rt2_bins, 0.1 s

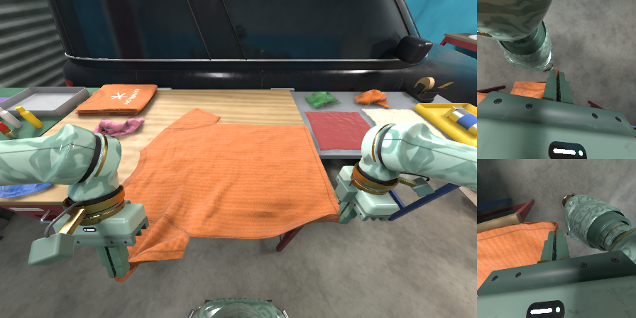R 351 -261 858, -17 0 -98, -98 1 17, 3. L 239 215 905, -51 0 -86, 0 100 0, 4. Base. Head 0 49. Camera 198 0 1250, 66 0 -75, 0 -100 0

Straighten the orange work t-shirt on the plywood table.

0 130 128 130 128 128 128 244 134 128 133 128 124 128 244 128 128 128 128 128
